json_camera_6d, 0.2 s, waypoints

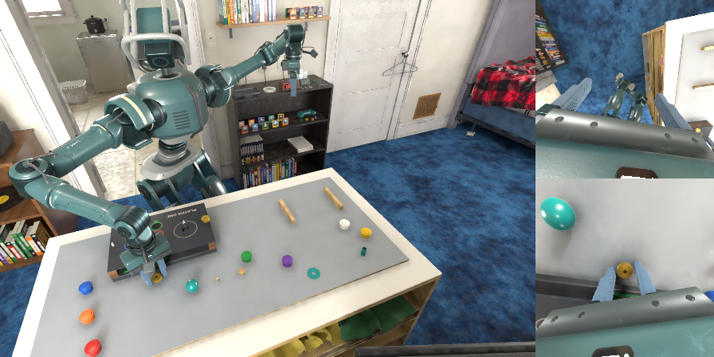R -314 275 808, 3 81 58, -73 42 -54, 34. L 105 -378 1207, 2 81 58, -3 58 -81, 110. Base. Camera 1573, -2 -81 -58
{"right": {"position": [-0.314, 0.275, 0.808], "rotation": [0.678, 0.409, -0.611, -0.734, 0.415, -0.537], "gripper": 0.034}, "left": {"position": [0.105, -0.378, 1.207], "rotation": [0.999, -0.001, -0.038, -0.030, 0.582, -0.813], "gripper": 0.110}, "base": [0.000, 0.000, 0.000]}

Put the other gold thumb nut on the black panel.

{"right": {"position": [-0.314, 0.275, 0.807], "rotation": [0.667, 0.417, -0.618, -0.744, 0.409, -0.527], "gripper": 0.002}, "left": {"position": [0.105, -0.378, 1.206], "rotation": [0.999, -0.001, -0.038, -0.030, 0.582, -0.813], "gripper": 0.110}, "base": [0.000, 0.000, 0.000]}
